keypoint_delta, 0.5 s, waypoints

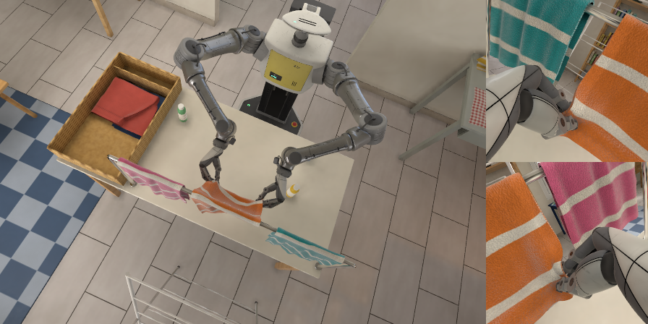R 1 1186 344, 28 54 -79, -94 0 -33, 0, tips 17 42 136, 26 58 136, 8 58 137, -11 51 132. L 195 1187 260, -76 55 -36, -42 1 91, 0, tips 17 -42 135, 26 -56 136, 6 -54 136, -11 -52 132. Base. Camera 2218, 10 93 34, 99 -10 0

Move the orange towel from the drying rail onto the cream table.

R500500500t505538482i494479490m497486492r500501499 L500500500486500531514500470t497517499i499479498m501480499r500477500 B500500500
